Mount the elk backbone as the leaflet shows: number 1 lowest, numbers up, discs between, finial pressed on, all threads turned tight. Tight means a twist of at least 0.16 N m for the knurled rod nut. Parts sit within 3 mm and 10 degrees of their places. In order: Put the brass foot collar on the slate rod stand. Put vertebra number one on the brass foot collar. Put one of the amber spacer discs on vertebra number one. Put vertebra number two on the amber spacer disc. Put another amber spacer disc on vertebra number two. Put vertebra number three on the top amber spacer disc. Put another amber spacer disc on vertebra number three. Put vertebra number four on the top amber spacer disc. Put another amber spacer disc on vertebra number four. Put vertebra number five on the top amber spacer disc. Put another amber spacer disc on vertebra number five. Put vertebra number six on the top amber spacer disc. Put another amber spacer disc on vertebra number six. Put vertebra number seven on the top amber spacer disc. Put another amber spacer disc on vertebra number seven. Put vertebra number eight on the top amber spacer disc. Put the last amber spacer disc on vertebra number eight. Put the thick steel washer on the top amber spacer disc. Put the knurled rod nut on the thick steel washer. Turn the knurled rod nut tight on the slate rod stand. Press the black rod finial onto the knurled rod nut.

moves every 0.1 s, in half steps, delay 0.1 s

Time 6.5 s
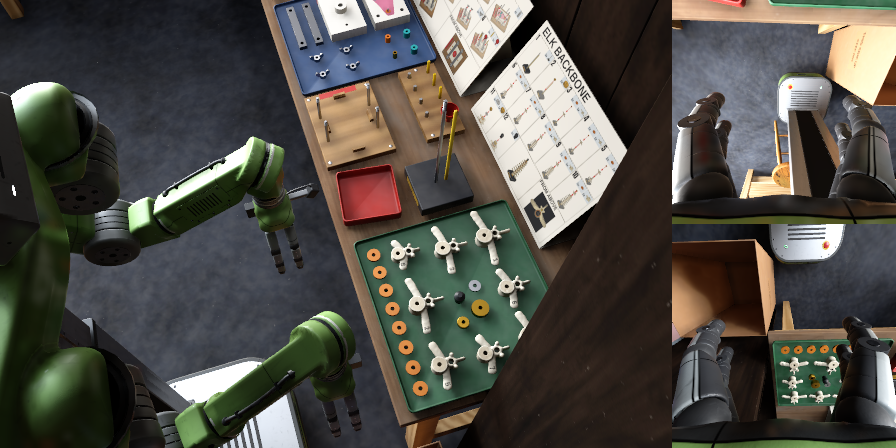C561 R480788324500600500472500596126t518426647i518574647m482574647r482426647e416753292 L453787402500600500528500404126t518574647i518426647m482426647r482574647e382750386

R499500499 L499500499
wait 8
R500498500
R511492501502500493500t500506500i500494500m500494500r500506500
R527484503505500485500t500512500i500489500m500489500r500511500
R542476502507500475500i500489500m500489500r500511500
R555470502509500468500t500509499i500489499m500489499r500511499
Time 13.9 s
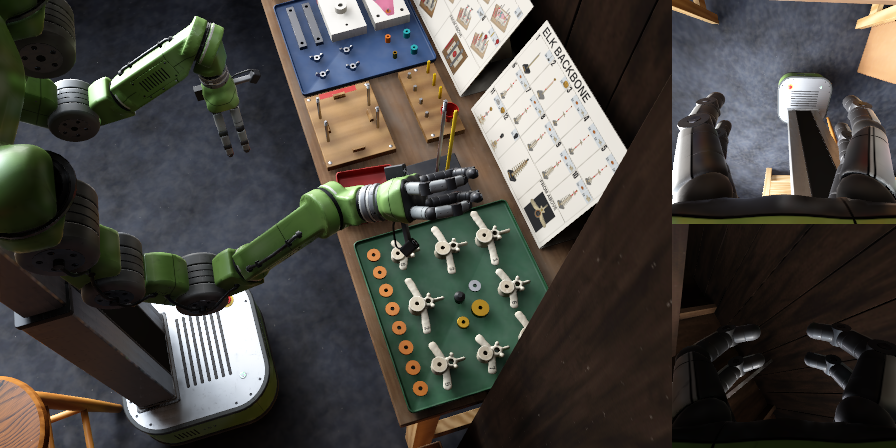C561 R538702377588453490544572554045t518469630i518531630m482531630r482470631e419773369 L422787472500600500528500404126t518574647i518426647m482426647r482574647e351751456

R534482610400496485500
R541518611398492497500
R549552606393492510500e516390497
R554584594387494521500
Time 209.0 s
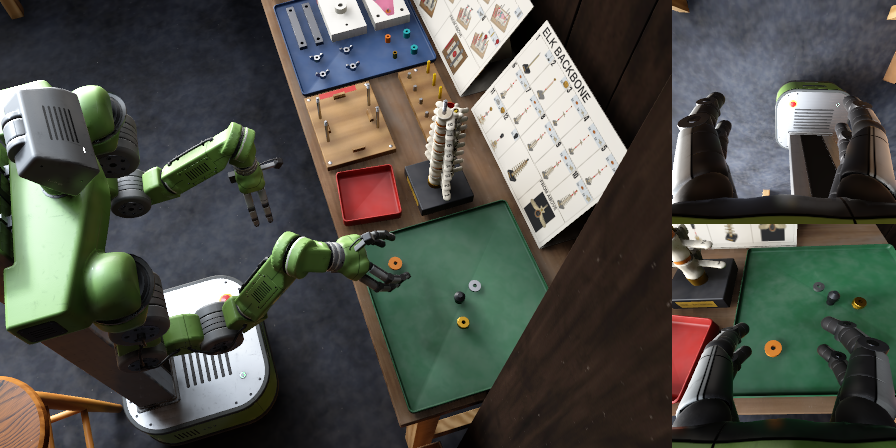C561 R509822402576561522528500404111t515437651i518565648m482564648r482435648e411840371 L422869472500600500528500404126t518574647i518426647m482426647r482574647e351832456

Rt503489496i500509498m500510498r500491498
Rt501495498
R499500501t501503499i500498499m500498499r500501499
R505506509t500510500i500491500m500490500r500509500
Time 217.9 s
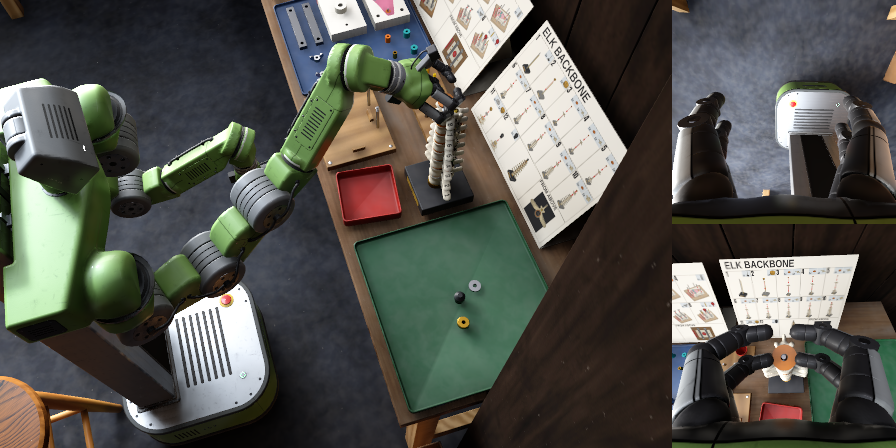C561 R540754459577560522527500404015t518482629i518514628m482520631r482480630e446767409 L422869472500600500528500404126t518574647i518426647m482426647r482574647e351832455

R499536499
R499538499
R499530499
R497518497t500498500i500503500m500497498r500503498
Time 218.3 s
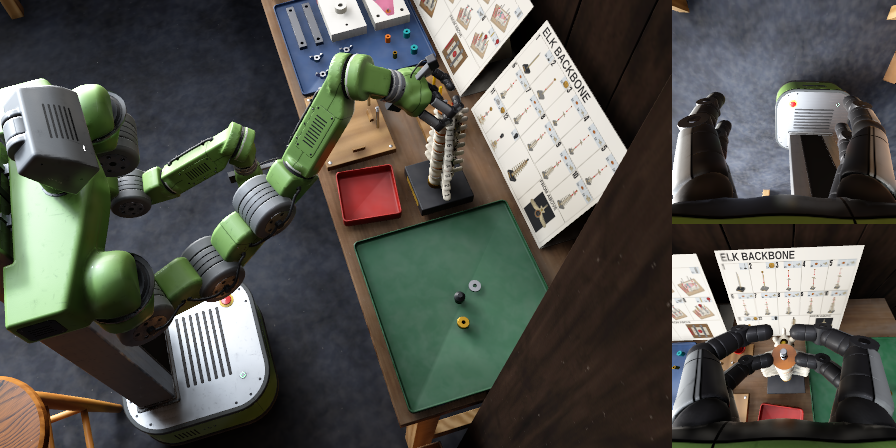C561 R540762459577560522527500404015t518482629i518514628m482520631r482480631e446775409 L422869472500600500528500404126t518574647i518426647m482426647r482574647e351832456

Rt500494501i500509502m500503499r500497499
R499500499t500491502i500513502m500507500r500493500
Ri500511502m500508500r500492500
Rr500494501
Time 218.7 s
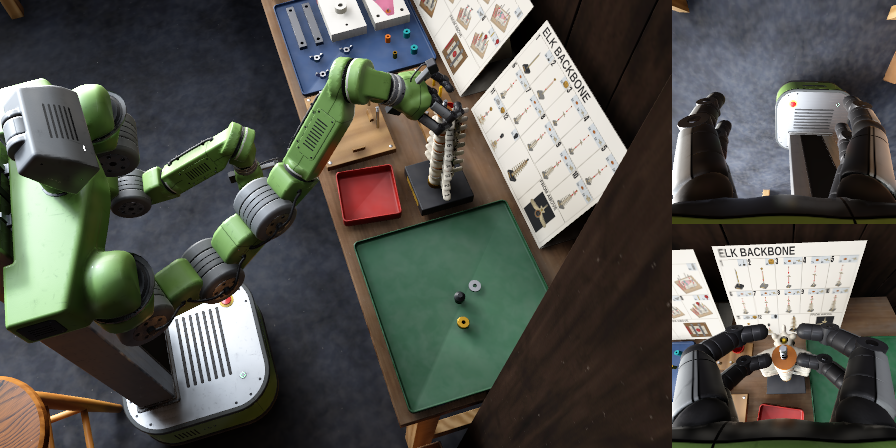C561 R541763459577560522527500404034t518474631i518524630m482524630r482475630e446776409 L422869472500600500528500404126t518574647i518426647m482426647r482574647e351832455

hold
Rt500499499
hold
R495496497
R478492490
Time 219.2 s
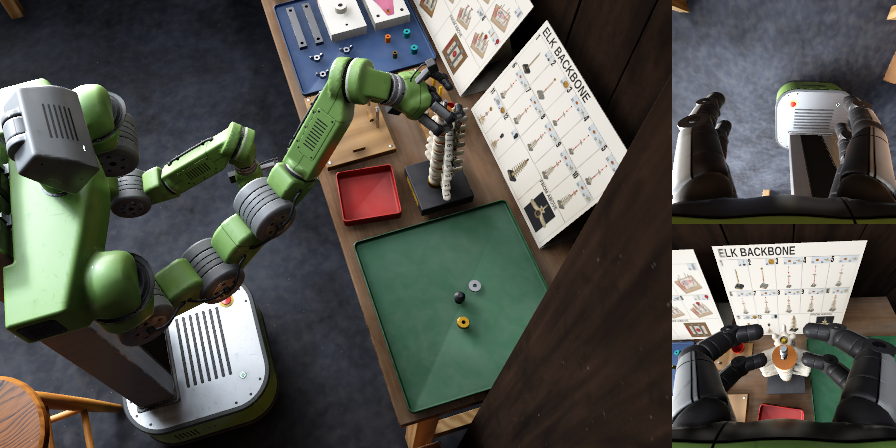C561 R540763459577560522527500404038t518472630i518527631m482528630r482472631e446776409 L422869472500600500528500404126t518574647i518426647m482426647r482574647e351832455

R461492484t500504500i500497500m500497500r500503500
R454502469t500505500i500496500m500495500r500505500
R457514449i500496500
R481536431t500501500i500497499m500498499r500503499
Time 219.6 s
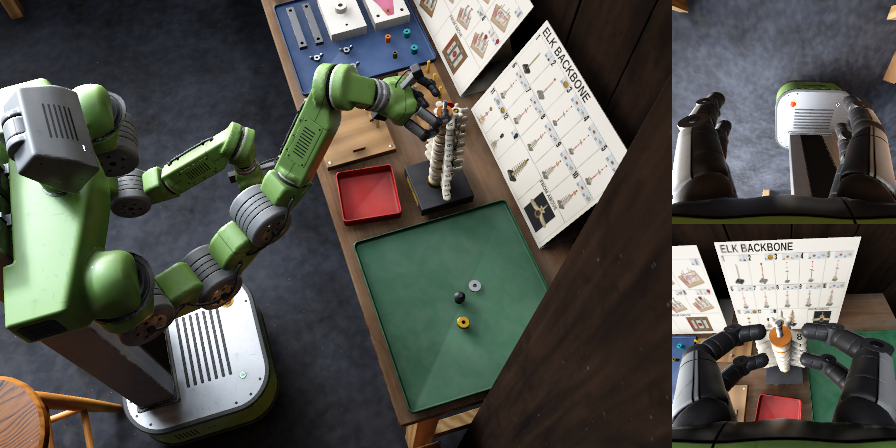C561 R531763453577559522527500404031t518477630i518524630m482524630r482476631e442783407 L422869472500600500528500404126t518574647i518426647m482426647r482574647e351832455

R504554421i500499500m500499500r500501500
R516562416t500498500i500498499m500498499r500502499
R516562416t500501499i500495498m500495498r500505498e508566452
R514562417t500501500i500499500m500499500r500501500
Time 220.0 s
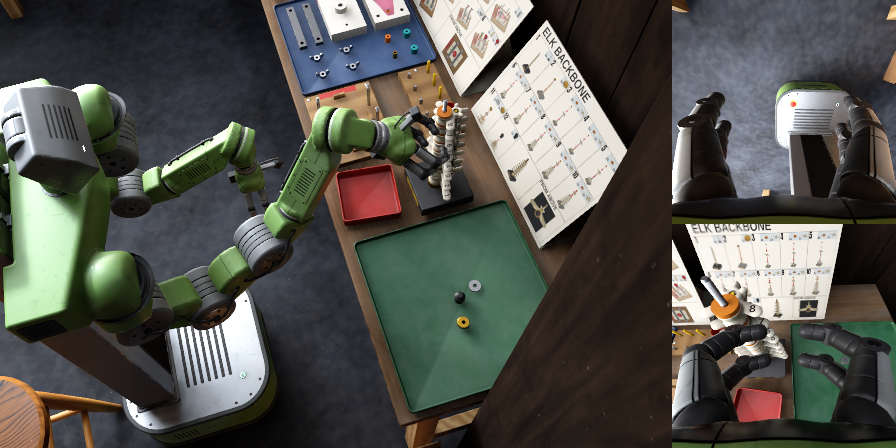C561 R534776435577559522527501404029t518476630i518521630m482522629r482478630e443798396 L422869472500600500528500404126t518574647i518426647m482426647r482574647e351832456

R516562419i500501501m500501501r500499501
R517562420
R521566425
R526570431
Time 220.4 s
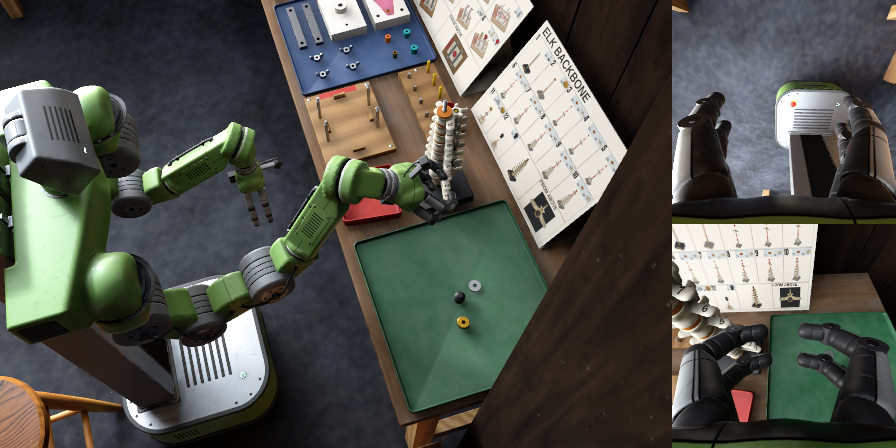C561 R537788420577560522527501404028t518477630i518522630m482522630r482478631e443808388 L422869472500600500528500404126t518574647i518426647m482426647r482574647e351832456

R533574438
R539576444
R541576450
R542578454
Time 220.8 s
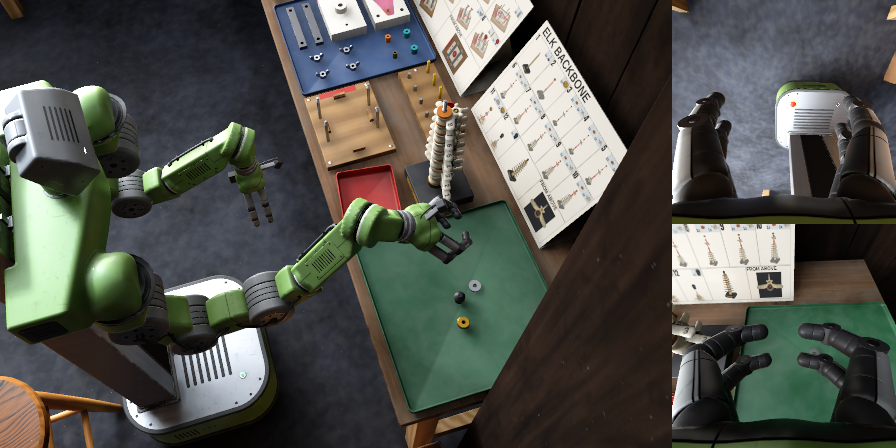C561 R545805407577560522527501404029t518477630i518522630m482522630r482478631e442818379 L422869472500600500528500404126t518574647i518426647m482426647r482574647e351832456

R544578456
R542574457
R538566461499500499500
R527550470
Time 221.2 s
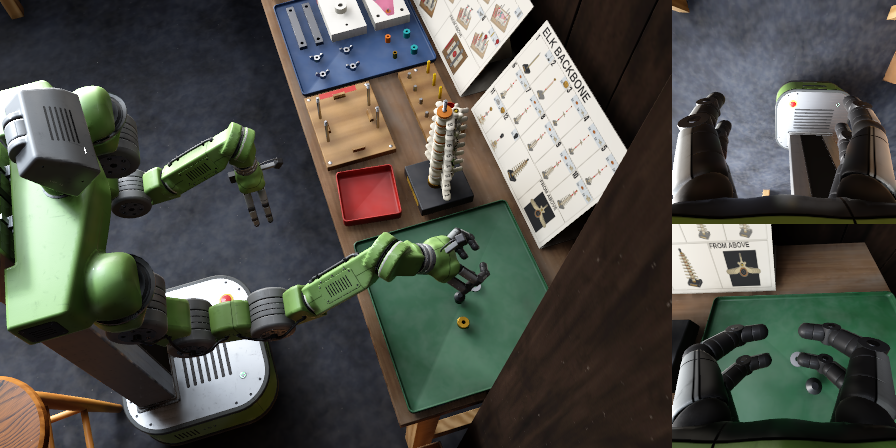C561 R555822397577560522527500404029t518477630i518522630m482522630r482478631e443825373 L422869472500600500528500404126t518574647i518426647m482426647r482574647e351832456

R515532481
R506512492
R500502497
hold
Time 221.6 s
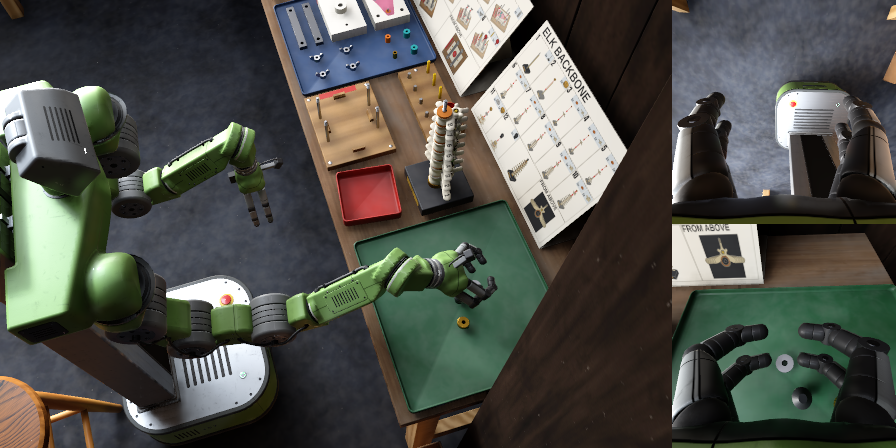C561 R558828394577560522527500404029t518477630i518522630m482522630r482478631e443828370 L422869472500600500528500404126t518574647i518426647m482426647r482574647e351832456

hold
hold
hold
R497498503
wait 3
R499518499
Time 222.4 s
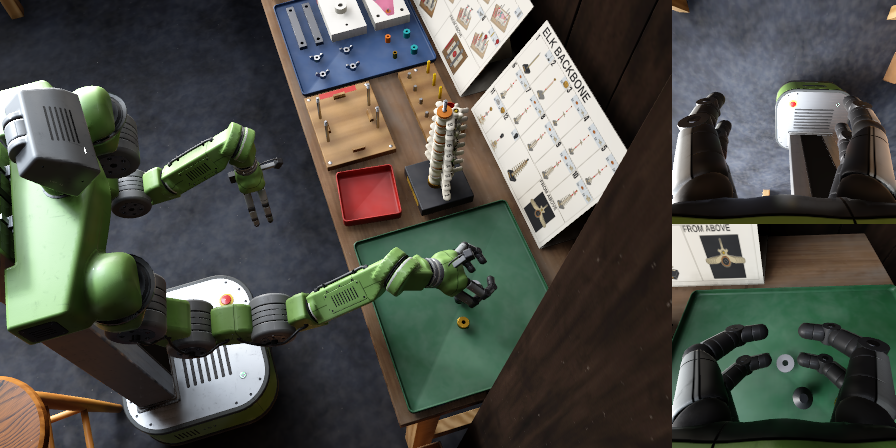C561 R558828394577560522527500404029t518477630i518522630m482522630r482478631e443828371 L422869472500600500528500404126t518574647i518426647m482426647r482574647e351832456

R499536499
R499540499
R497532500t500503500i500497500m500498500r500503500
R497520500t500505500i500495500m500495500r500505500
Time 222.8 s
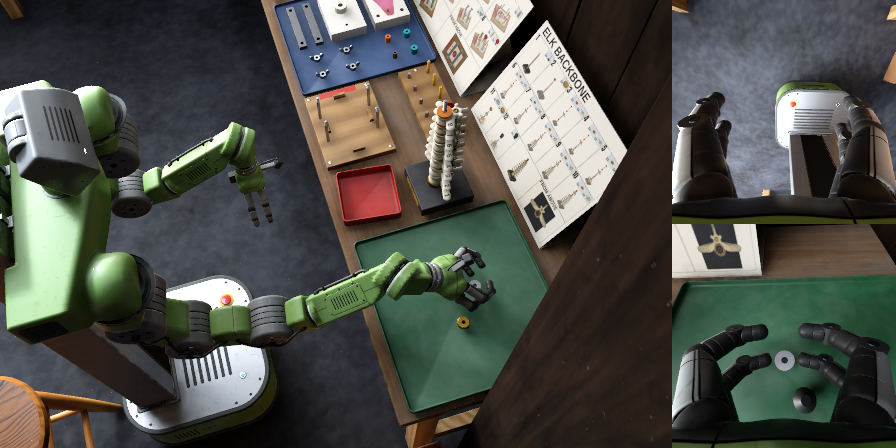C561 R558835394577560522527500404029t518477630i518522630m482522630r482478631e441832370 L422869472500600500528500404126t518574647i518426647m482426647r482574647e351832456

R499508501r500505500
Rt500504500i500495500m500495500r500505500
R497500500m500496500
Rt500502500m500501500r500501500
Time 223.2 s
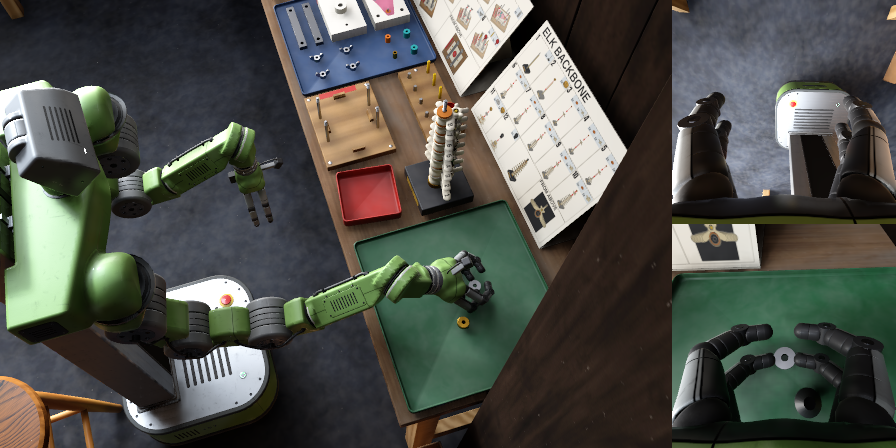C561 R558837394577560522527500404019t518482630i518517630m482518630r482482631e441832370 L422869472500600500528500404126t518574647i518426647m482426647r482574647e351832456

Rt500498500m500498499r500502499
Rt500500499i500496498m500495497r500506497
Rm500494498
Ri500496498m500494497r500506497
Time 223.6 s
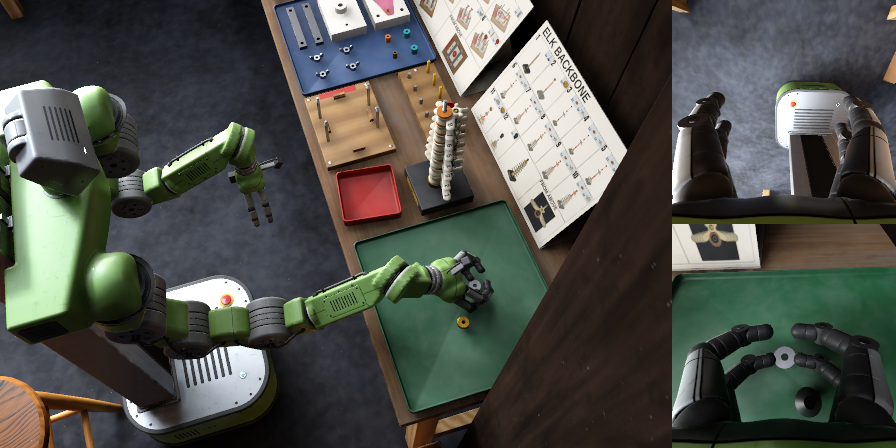C561 R558837394577560522527500404015t518483630i518514630m482518631r482482631e441832370 L422869472500600500528500404126t518574647i518426647m482426647r482574647e351832456

R499496499i500498499
R499480499
R499458501
R497432505
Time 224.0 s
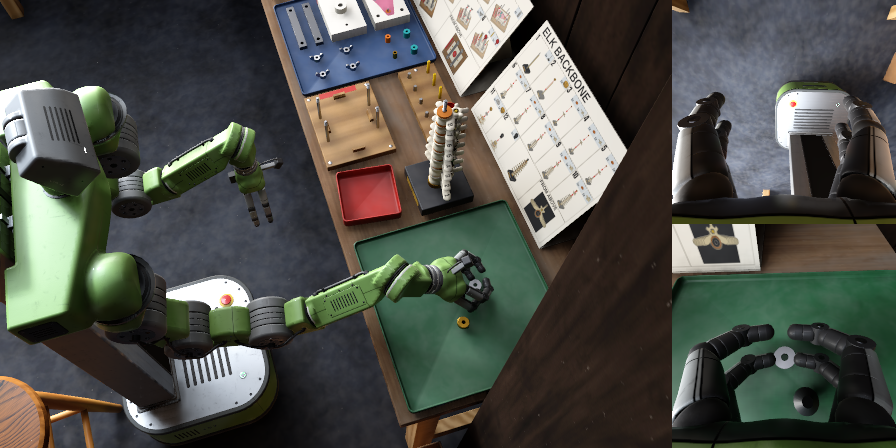C561 R558835394577560522527500404012t518483629i518511628m482518631r482482631e441831370 L422869472500600500528500404126t518574647i518426647m482426647r482574647e351832456

R495414512
R490402528e529456517 Le501498501
R486402542
R486402545
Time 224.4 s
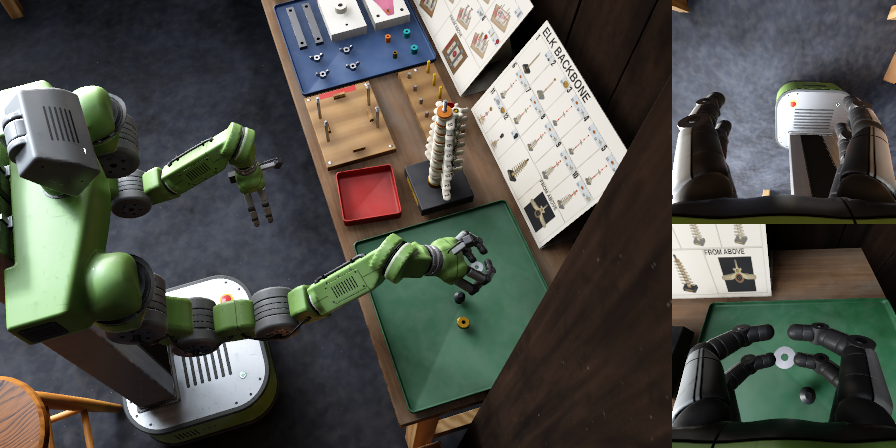C561 R557816398577560522527500404012t518483629i518511628m482518631r482482631e446824373 L422869472500600500528500404126t518574647i518426647m482426647r482574647e351832456

R485404546
R485404546
R485402546
R485404546
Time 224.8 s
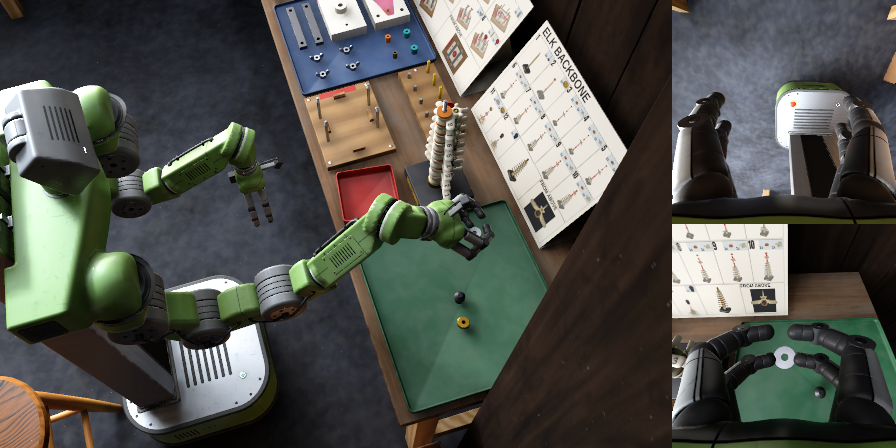C561 R554795409577560522527500404012t518483629i518511628m482518631r482482631e450811379 L422869472500600500528500404126t518574647i518426647m482426647r482574647e351832456

R485404546
R485402546
R485402546
R485404546e510420532
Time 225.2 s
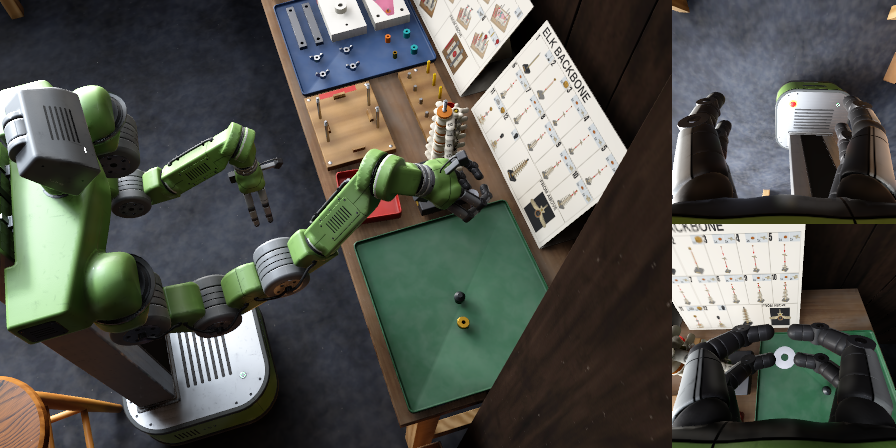C561 R552774419577560522527500404012t518483629i518511628m482518631r482482631e452794386 L422869472500600500528500404126t518574647i518426647m482426647r482574647e351832456

R485404546
R483408553
R480416561
R476434575
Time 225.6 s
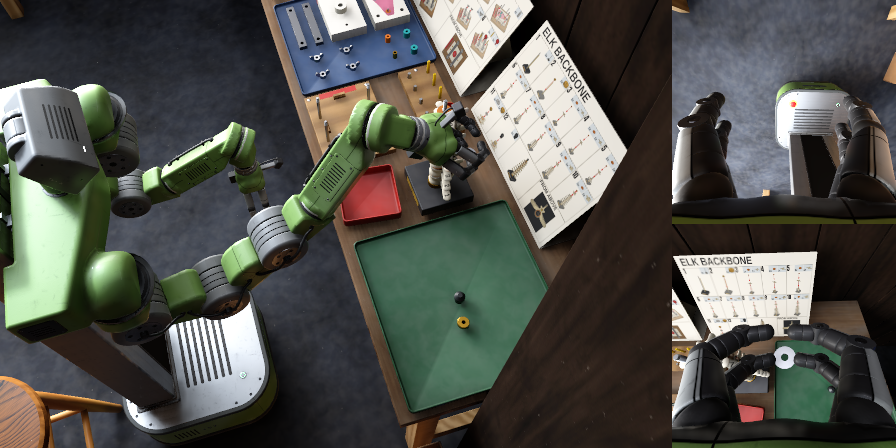C561 R549755430577560522527500404012t518483629i518511628m482518631r482482631e453775393 L422869472500600500528500404126t518574647i518426647m482426647r482574647e351832455

R473458586
R472480595
R472494592
R478508574
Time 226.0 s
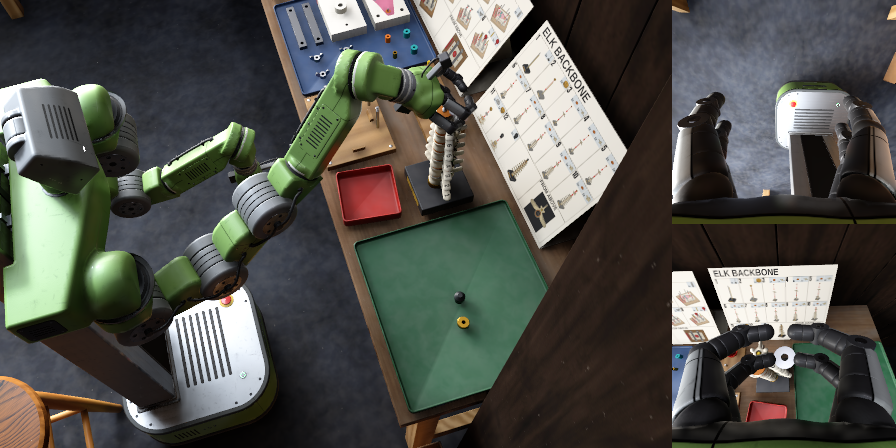C561 R543747452577561521527500404012t518483629i518511628m482518631r482482631e447760406 L422869472500600500528500404126t518574647i518426647m482426647r482574647e351832455

R483516550
R492524524
R497526505
R497516497
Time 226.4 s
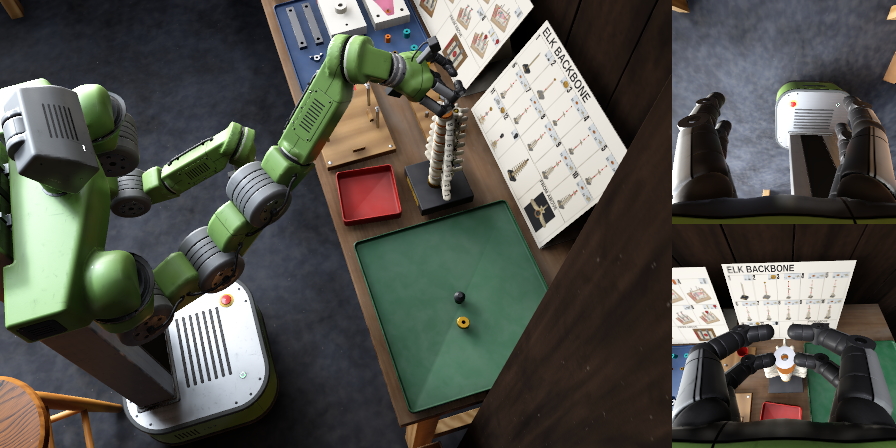C561 R541751460577560522527500404012t518483629i518511628m482518631r482482631e446762409 L422869472500600500528500404126t518574647i518426647m482426647r482574647e351832455

hold
R497498497
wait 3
R499498496
R497498494
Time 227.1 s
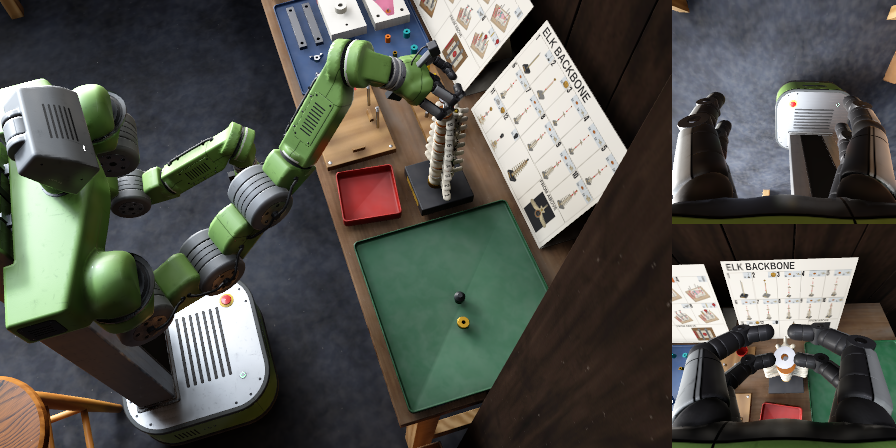C561 R541753460577560522527500404012t518483629i518511628m482518631r482482631e446764409 L422869472500600500528500404126t518574647i518426647m482426647r482574647e351832455

hold
hold
hold
R499504499
R499508499
